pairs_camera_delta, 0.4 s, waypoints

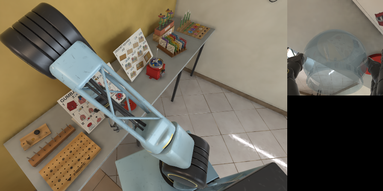R -173 157 958, 26 59 77, 0 -79 61, 136, tips 0 -81 176, 30 111 168, 0 78 178, -30 107 171. Base. Camera 919, 0 -60 -80

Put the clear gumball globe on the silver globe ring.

position x=+6 y=-45 z=-35 rotation rx=+0.1 ry=+0.0 rz=+0.0 grip=-15 thumb thumb_x=+0 thumb_y=+7 thumb_z=+1 index index_x=+0 index_y=-10 index_z=+5 middle middle_x=+0 middle_y=-10 middle_z=+2 ring ring_x=+0 ring_y=-5 ring_z=+2 | base forward=+0 left=+0 turn_left=+0.0
